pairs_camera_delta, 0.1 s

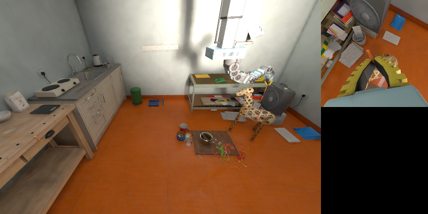R 1488 -312 1758, 47 64 60, 61 25 -75, 0. Base. Camera 1588, -4 -84 -54

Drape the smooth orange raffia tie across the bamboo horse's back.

position x=-2 y=+49 z=+19 rotation rx=-0.8 ry=-4.8 rz=-3.7 | base forward=+0 left=+0 turn_left=+0.0
